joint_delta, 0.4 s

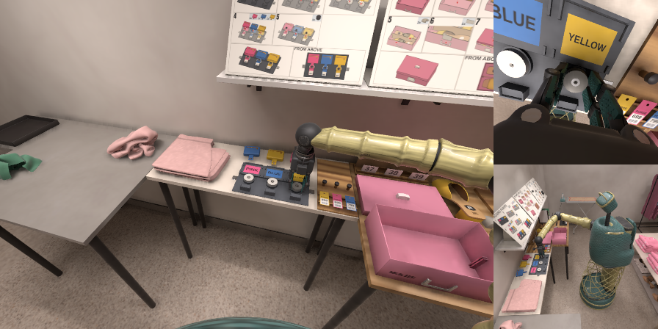R joints 92 44 80 104 90 82 -109, 737 -167 32, -1 0 -100, -19 -98 0, 39. Torso joints 597. Base. Camera 135 4 635, 76 5 -65, 6 -100 0

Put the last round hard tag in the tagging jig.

R499500499499500499499516 B500500500
